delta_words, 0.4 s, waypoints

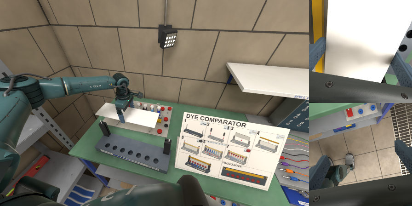R 400 575 -15, 8 94 32, 96 1 -28, 110. L -153 461 453, 0 100 1, -27 1 -96, 107. Base. Head 15 40. Camera 1439, 0 64 76, 100 0 0

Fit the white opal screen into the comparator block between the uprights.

R right 0 L right 25 up 29 near 76 cw 1 close 10 B500500500
